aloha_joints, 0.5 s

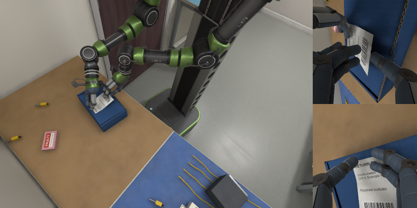R joints -2 13 68 66 -58 72, 638 -79 897, 43 26 -87, -16 -92 -36, 20, tips 0 -20 145, 12 19 147, -12 15 145. L joints -42 11 76 -6 -81 44, 535 -80 904, 75 2 -66, -66 -2 -75, 13, tips 0 16 146, 12 -14 146, -12 -15 147. Torso joints 776. Base. Camera 706 397 1620, -39 -34 -85, -76 64 10
[-0.739, 0.193, 1.333, -0.107, -1.413, 0.777, 0.11, 0.000, 0.016, 0.146, 0.012, -0.014, 0.146, -0.012, -0.015, 0.147, -0.041, 0.223, 1.179, 1.147, -1.014, 1.249, 0.15, 0.000, -0.020, 0.145, 0.012, 0.019, 0.147, -0.012, 0.015, 0.145, 0.776, 0.000, 0.000, 0.000]

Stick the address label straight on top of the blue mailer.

[-0.755, 0.171, 1.366, -0.107, -1.427, 0.791, 0.11, 0.000, 0.016, 0.146, 0.012, -0.015, 0.146, -0.012, -0.015, 0.147, -0.041, 0.225, 1.160, 1.157, -1.008, 1.233, 0.22, 0.000, -0.019, 0.145, 0.012, 0.019, 0.147, -0.012, 0.033, 0.150, 0.776, 0.000, 0.000, 0.000]
